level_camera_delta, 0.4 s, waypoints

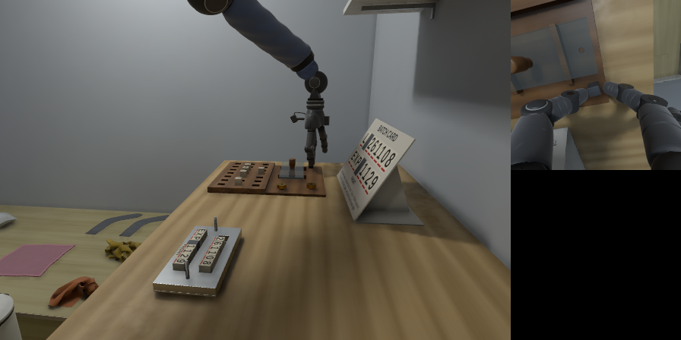R 203 281 1128, 0 100 -1, 40 1 91, 71, tips 0 -24 177, 15 20 178, -15 118 160. Base. Camera 1122, 0 27 96, 100 1 0

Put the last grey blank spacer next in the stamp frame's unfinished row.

R500500500500498500491t500508500i500495501m500500500 B500500500
